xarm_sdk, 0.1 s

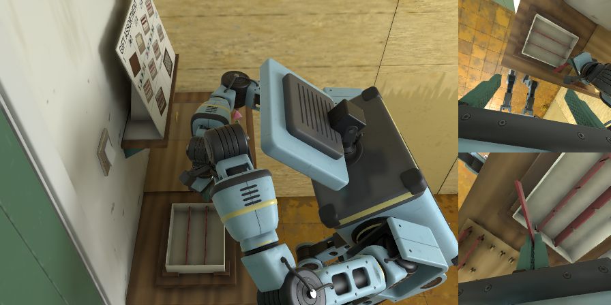R 495 -98 108, -1 0 -100, 64 77 -1, 2. L 452 112 371, 3 -16 -99, 11 -98 16, 110. Camera 473 723 1150, -4 -69 -72, -100 7 -1
right.set_servo_cartesian([494.7, -97.5, 108.1, -179.5, -0.2, 140.2])
right.set_gripper_position(18)
left.set_servo_cartesian([451.7, 112.1, 370.7, 170.7, -0.8, 6.6])
left.set_gripper_position(850)

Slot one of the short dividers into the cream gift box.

right.set_servo_cartesian([514.9, -35.2, 109.9, -180.0, 0.2, 156.1])
right.set_gripper_position(0)
left.set_servo_cartesian([451.5, 111.8, 371.4, 170.7, -0.9, 6.7])
